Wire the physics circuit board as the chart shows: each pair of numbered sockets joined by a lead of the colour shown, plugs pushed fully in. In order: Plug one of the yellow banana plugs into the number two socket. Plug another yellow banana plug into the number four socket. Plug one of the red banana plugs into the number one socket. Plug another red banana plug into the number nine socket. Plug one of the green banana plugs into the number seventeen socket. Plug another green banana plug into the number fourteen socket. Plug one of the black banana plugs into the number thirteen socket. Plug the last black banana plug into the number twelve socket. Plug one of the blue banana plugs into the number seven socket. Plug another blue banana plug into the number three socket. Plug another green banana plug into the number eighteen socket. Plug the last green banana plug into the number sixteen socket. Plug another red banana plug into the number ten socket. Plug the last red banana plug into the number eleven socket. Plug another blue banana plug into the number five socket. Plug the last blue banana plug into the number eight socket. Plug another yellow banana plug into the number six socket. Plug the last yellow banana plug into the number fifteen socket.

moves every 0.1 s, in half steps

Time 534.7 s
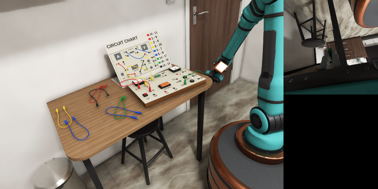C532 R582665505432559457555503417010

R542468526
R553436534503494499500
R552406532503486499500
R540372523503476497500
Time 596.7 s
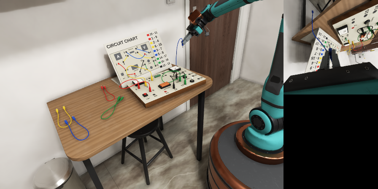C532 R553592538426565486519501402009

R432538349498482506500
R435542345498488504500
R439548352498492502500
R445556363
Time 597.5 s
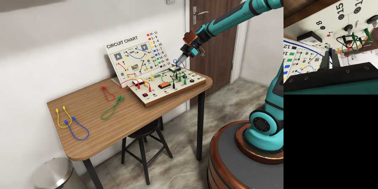C532 R537613502425563480527500404009

R500544492
hold
R502506498
hold
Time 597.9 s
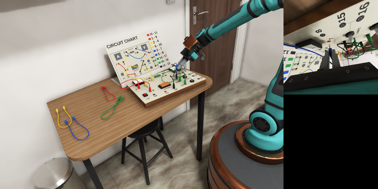C532 R537617501426564479527500404009

hold
hold
hold
hold
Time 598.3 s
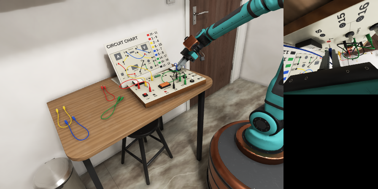C532 R537617501426564479527500404009

hold
hold
R500502498
R500506498
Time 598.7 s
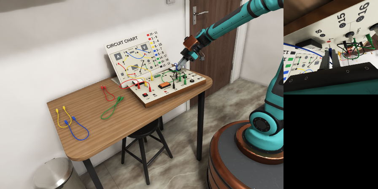C532 R537617501426564479527500404009

R500510498
R502510498
R502510498
R502512498
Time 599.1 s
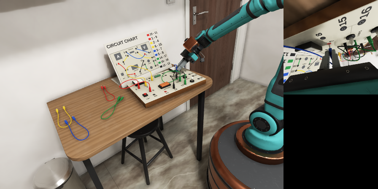C532 R537619501426564479527500404009

R500516498500500498500
R500522498502500496500
R500524498502500494500
R500524498502500494500
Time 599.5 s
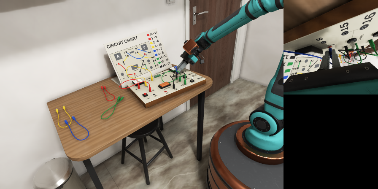C532 R537622501426564480527500404009

R502518500500500498500
R502514500498500502500
R502502500
R502496498
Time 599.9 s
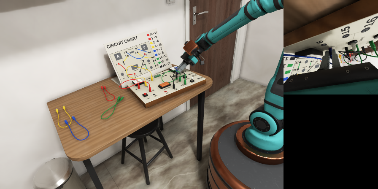C532 R537624501425563479527500404009

R502494498
hold
hold
hold
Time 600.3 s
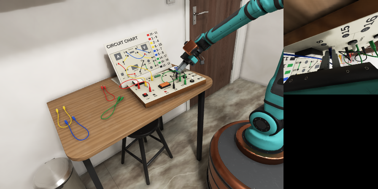C532 R537624501426564480526500404009

R502494498500500502511
hold
R504494500
R516482503
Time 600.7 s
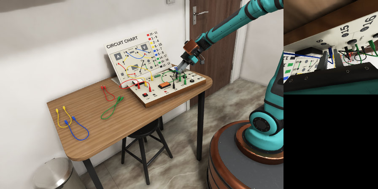C532 R537623501426564480526500404020

R534460508
R555426513
R569398517502500498500
R567382517505500486500
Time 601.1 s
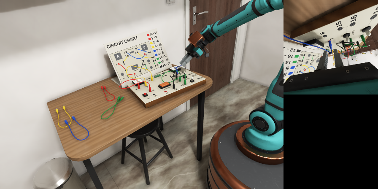C532 R546611504426564480526500404020

R558376513507500470500
R544382510514500451500
R534388507518500435500
R528402506519500436500
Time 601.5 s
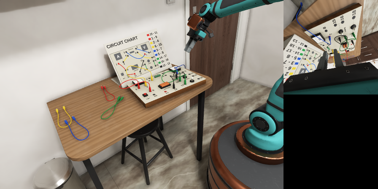C532 R553591505447583485527500404020

R524416508515502448500
R516444505510502467500
hold
R504488499
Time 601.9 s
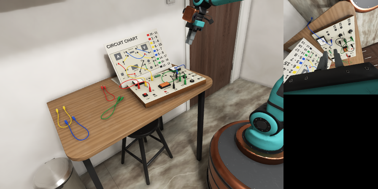C532 R556583506464593491526500403020

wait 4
R500498498
hold
R499500496
hold
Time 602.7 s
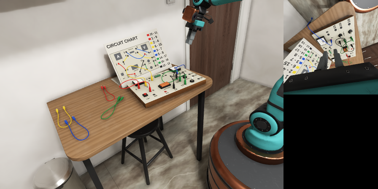C532 R556583506464593491526500403020

hold
hold
R518502521500500500510
R537508544500502502500
R556516571501502506500
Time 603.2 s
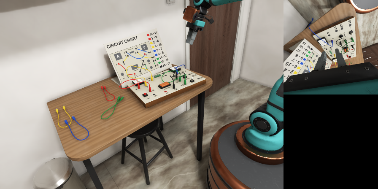C532 R558583509463593491526500403030

R569528587501500508500
R573550590501494508500
R570574585499486508500
R561600573497480509500
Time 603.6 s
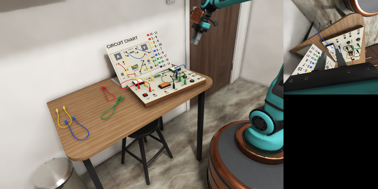C532 R569591524459591489529502404030

R551620562495474511500
R543630552493472513500
R542636549493472516500
R540636547493474518500
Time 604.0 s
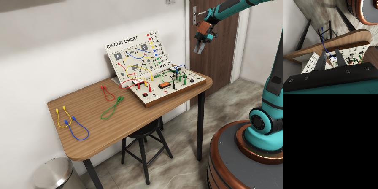C532 R576609533455587481541501409030

R538636546492476517500
R534632541490482515500
R530626534490486512500
R522606522492492508500
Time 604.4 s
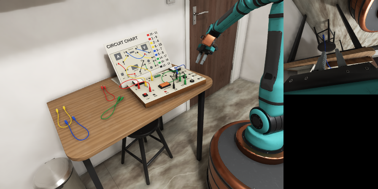C532 R583635541449580469554501416030

R513580512495496503500
R506548502
hold
hold
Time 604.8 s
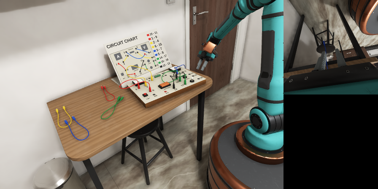C532 R584646543448579466555500417030

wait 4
R500498500
hold
hold
R484522503498498508500
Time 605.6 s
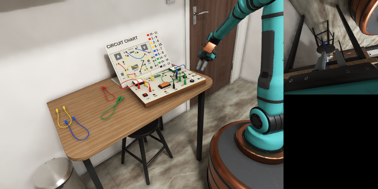C532 R584646543449579466555500416030

R467552506495498517500
R446590510490498532500
R433610512488498544500
R430612508487498546500
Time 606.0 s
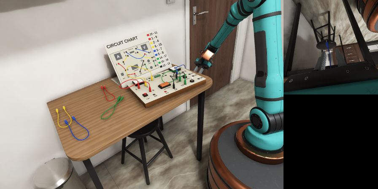C532 R575661545436566461556505417030

R430598500489500540500
R438568490493500527500
R447538482
R468514483
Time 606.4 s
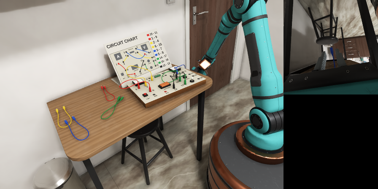C532 R565672544427554458555510417030

R484504490
hold
hold
hold
hold
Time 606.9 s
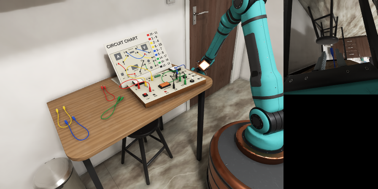C532 R564673543427554458555510417030

R484500486499500502493
R468502475
R459504470
R465502473
